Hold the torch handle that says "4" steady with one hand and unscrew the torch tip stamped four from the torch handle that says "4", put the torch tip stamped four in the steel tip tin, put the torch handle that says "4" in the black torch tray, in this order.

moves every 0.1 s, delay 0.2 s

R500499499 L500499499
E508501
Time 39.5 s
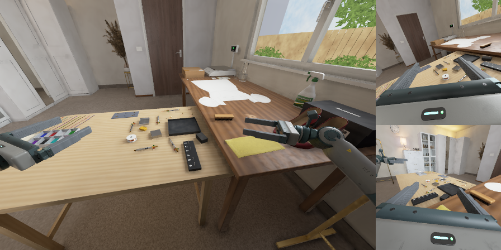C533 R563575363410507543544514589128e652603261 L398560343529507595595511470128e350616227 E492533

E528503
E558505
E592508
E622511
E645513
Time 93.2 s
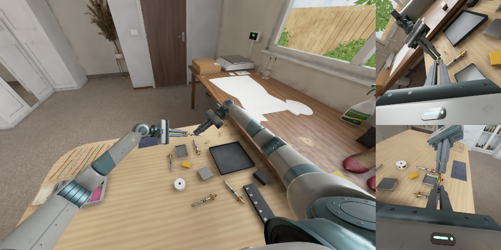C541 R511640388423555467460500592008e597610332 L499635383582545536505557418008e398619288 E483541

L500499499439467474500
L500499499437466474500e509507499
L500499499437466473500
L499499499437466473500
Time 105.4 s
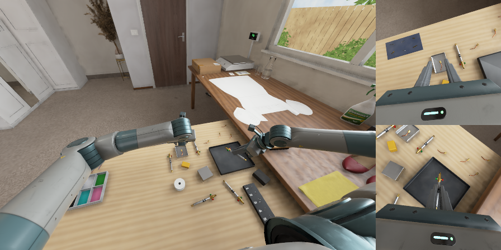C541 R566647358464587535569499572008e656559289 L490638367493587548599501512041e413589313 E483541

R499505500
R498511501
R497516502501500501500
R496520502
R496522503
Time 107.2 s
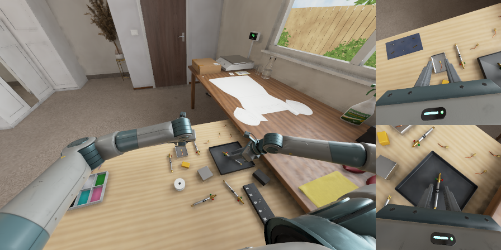C541 R565659360463586535569500573034e655572289 L490638367493587548599501512041e413589313 E483541

R500494498
R501488497
R503480495
R506470492500500500526
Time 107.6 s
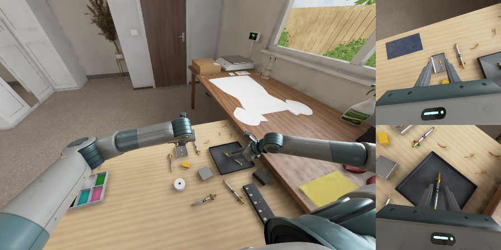C541 R565658360463586535569500572034e655572289 L490638367493587548599501512041e413589313 E483541

R509460489
R512454487
R514452485
R513457485
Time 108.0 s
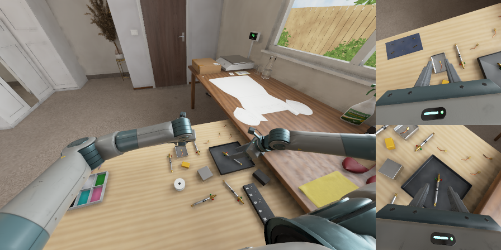C541 R567649358463586536569500572060e656561289 L490638367493587548599501512041e413589313 E483541

R511466488e492435495
R507477491e493457496
hold
hold
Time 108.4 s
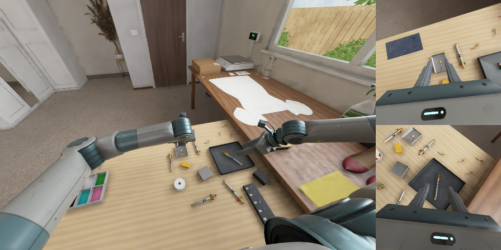C541 R571635354463586536569499572060e655535288 L490638368493587548599501512041e413589313 E483541

hold
hold
hold
hold
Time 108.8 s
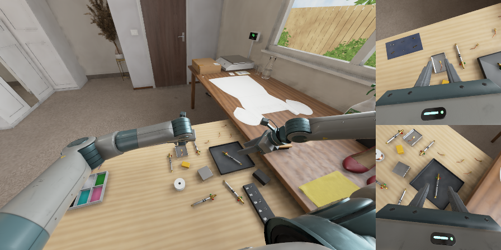C541 R572633353463586535569500572060e654529287 L490638368493587548599501512041e413588313 E483541

hold
hold
hold
hold
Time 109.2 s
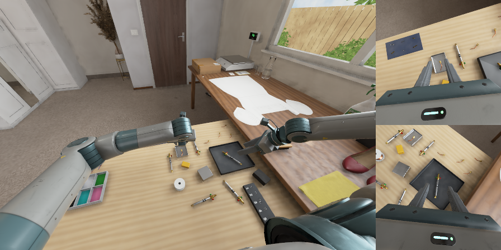C541 R572633353463586535569500572060e654529287 L490638368493587548599501512041e413588313 E483541

hold
hold
hold
hold
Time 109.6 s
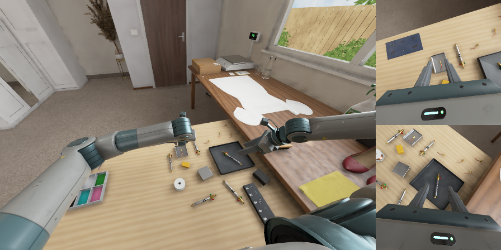C541 R572633353463586535569500572060e654529287 L490638368493587548599501512041e413588313 E483541

done
